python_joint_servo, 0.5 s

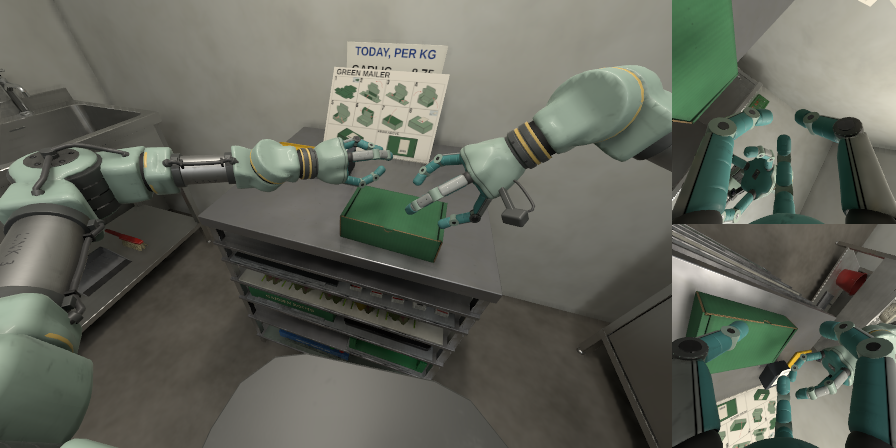R joints 98 43 -78 105 -90 80 139, 498 -72 1028, 11 63 -77, 12 76 64, 90, tips 0 -53 146, 46 27 146, -47 26 146. L joints 96 43 -100 104 -26 -1 6, 614 21 1048, 51 -85 -11, 81 44 38, 30, tips 0 23 147, 20 -12 146, -20 -11 146. Torso joints 258. Base. Head 11 41. Camera 109 17 1301, 73 15 -66, 20 -98 0
right.servo_j([1.714, 0.757, -1.355, 1.824, -1.575, 1.391, 2.426])
right.gripper.move(0.090)
right.move_thumb(0.000, -0.053, 0.146)
right.move_index(0.046, 0.027, 0.146)
right.move_middle(-0.047, 0.026, 0.146)
left.servo_j([1.669, 0.758, -1.739, 1.815, -0.448, -0.022, 0.106])
left.gripper.move(0.030)
left.move_thumb(0.000, 0.023, 0.147)
left.move_index(0.020, -0.012, 0.146)
left.move_middle(-0.020, -0.011, 0.146)
torso.move(0.258)
base.move(0.000, 0.000, 0.000)
head.move(0.200, 0.722)

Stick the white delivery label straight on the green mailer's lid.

right.gripper.move(0.091)
right.move_thumb(0.000, -0.054, 0.147)
right.move_index(0.045, 0.027, 0.146)
left.servo_j([1.763, 0.711, -2.014, 1.801, -0.060, -0.605, -0.420])
left.gripper.move(0.031)
left.move_index(0.020, -0.012, 0.147)
left.move_middle(-0.020, -0.012, 0.147)
